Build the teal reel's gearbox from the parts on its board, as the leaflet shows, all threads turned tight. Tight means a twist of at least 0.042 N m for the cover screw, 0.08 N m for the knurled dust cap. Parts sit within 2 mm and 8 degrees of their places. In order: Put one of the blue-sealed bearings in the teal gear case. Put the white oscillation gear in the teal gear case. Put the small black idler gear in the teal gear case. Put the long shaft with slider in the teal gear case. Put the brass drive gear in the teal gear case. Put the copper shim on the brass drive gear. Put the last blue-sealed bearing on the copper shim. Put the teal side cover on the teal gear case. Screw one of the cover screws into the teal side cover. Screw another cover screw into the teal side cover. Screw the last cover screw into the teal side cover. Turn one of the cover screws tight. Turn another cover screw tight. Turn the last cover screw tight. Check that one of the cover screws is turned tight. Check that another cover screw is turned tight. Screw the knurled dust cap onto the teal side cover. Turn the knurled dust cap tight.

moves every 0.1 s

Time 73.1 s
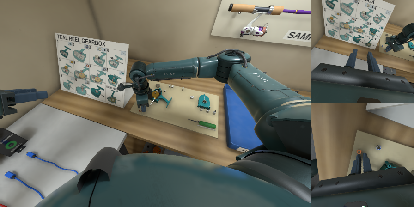C548 R484619345500600500483500599007e558552336 L414562317521557579597500474031e376578221 E480549

R497501498500519500500
R494501498500518500500
R491501499500517500500
R489502501500511500500
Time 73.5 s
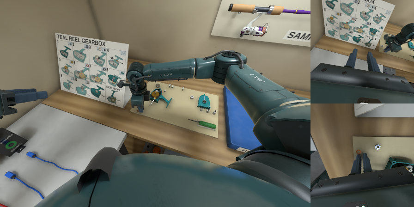C548 R481619345500600500513500599007e556553336 L414562317521557579597500474031e376578221 E480549

R488502502
R490502502500494500500
R493502503500486500500
R496502504500482500500
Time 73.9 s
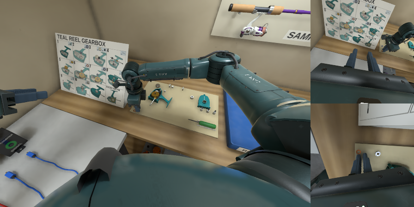C548 R477619346500600500502500600007e551553336 L414562317521557579597500474031e376578222 E480549

R498501503500481500500
R498502503501480499500
R497501503501480500500
R497502502500481500500
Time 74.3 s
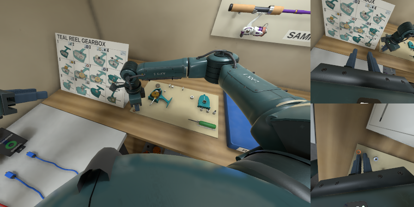C548 R476619347500600500475500597007e550553336 L414562317521557579597500474031e376578221 E480549

R497502502500483500500
R498501501500486499500
R499501501500491499500
R499501500500495500500
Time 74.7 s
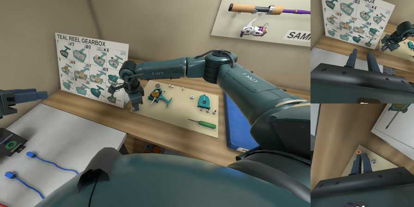C548 R475619347500600500459500591007e548552336 L414562317521557579597500474031e376578221 E480549

hold
hold
hold
R501501500500501500500
R502501500500504500500
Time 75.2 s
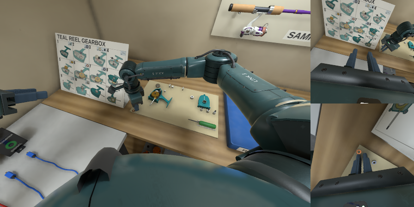C548 R475619347500600500459500591007e548553336 L414562317521557579597500474031e376578221 E480549

R503501498500508500500
R503501496500513500500
R503502494500517500500
R502501494500518500500
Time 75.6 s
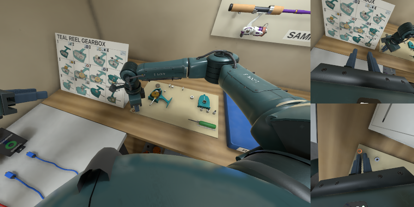C548 R476619345500600500479500598007e550553336 L414562317521557579597500474031e376578221 E480549

R501501494500518500500
R500501495500518500500
R500501496500518500500
R499502497500518500500
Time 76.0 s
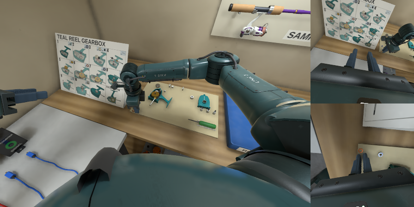C548 R476619344500600500506500600007e550554336 L414562317521557579597500474031e376578221 E480549

R498501498500515500500
R496501499500508500500
R493501500500503500500
R492501501
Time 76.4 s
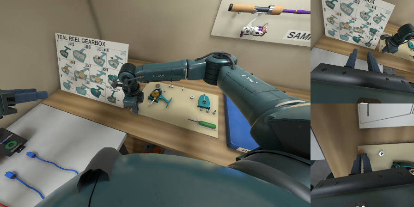C548 R474619343500600500517500598007e549554336 L414562317521557579597500474031e376578221 E480549

R493502502
R495502502
R496502502500496500500
R498502502500490500500
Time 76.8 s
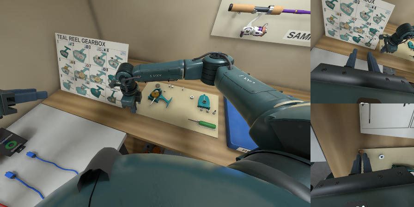C548 R472619344500600500514500599007e547554336 L414562317521557579597500474031e376578222 E480549

R500501502500486500500
R501502503500483500500
R501502504500481500500
R501501504500481500500
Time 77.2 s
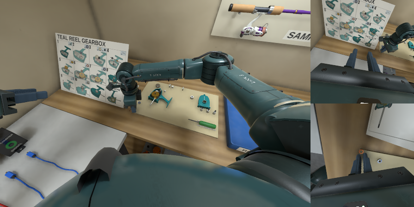C548 R472619344500600500489500599008e547554336 L414562317521557579597500474031e376578222 E480549

R501501505501482500500
R501502505501482499500
R501502504500483499500
R501502504500485500500
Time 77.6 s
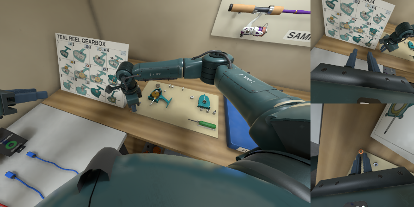C548 R472619346500600500464500593008e546553336 L414562317521557579597500474031e376578222 E480549

R501501503501489500500
hold
hold
R500501501
R498501500
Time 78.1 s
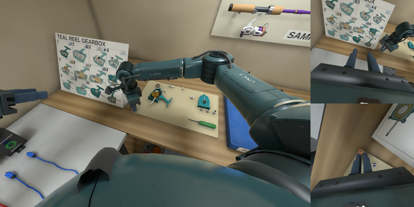C548 R472619346500600500458500591008e546553336 L414562317521557579597500474031e376578222 E480549

R497501500
R495501499500500500500
R494501498
R496501498
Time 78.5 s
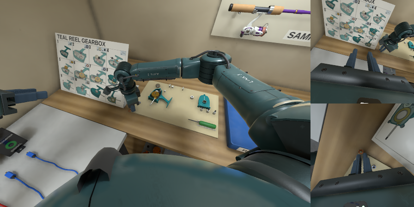C548 R470619345500600500458500591007e544553335 L414562317521557579597500474031e376578221 E480549

R499501499
hold
hold
R499500500500500500508
R498498499500500500512
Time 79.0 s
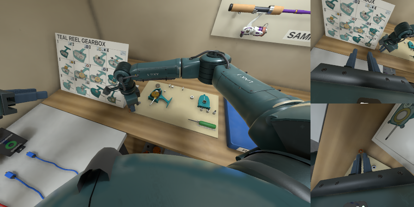C548 R470619345500600500458500591009e544553335 L414562317521557579597500474031e376578221 E480549

R494498497
R490498495
R488500495
R489503496
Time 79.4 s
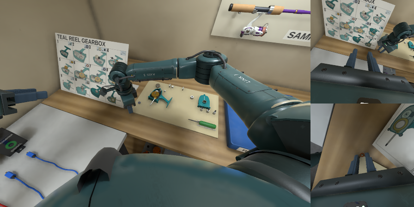C548 R467619344500600500458500591019e541553335 L414562317521557579597500474031e376578221 E480549

R494505497
R498506499
hold
hold
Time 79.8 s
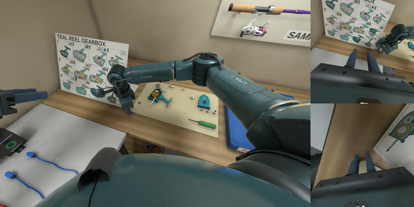C548 R465621343500600500458500591019e539554335 L414562317521557579597500474031e376578221 E480549

R500500500500500500497
hold
R500500500500500500497
hold
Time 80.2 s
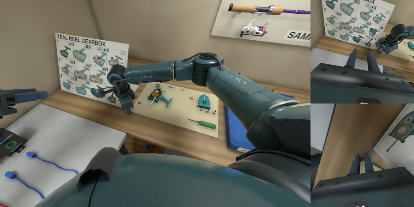C548 R465621343500600500458500591014e539554335 L414562317521557579597500474031e376578221 E480549

R500500500500500500497
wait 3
R500499500
R499496499
R498489499
R498481499
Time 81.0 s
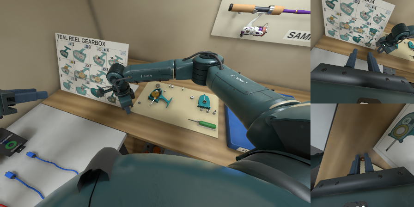C548 R465619343500600500458500591013e539553335 L414562317521557579597500474031e376578221 E480549

R501473502501503502500
R507470506503507506500
R517477514507515514500
R527485521510523522500
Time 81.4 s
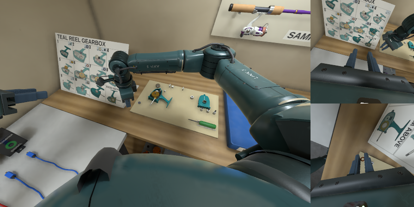C548 R467608345494600504465494593013e548548336 L414562317521557579597500474031e377578221 E480549

R535492526510530529500
R539495530508533535500
R540496531505532539500
R541496530502529541500
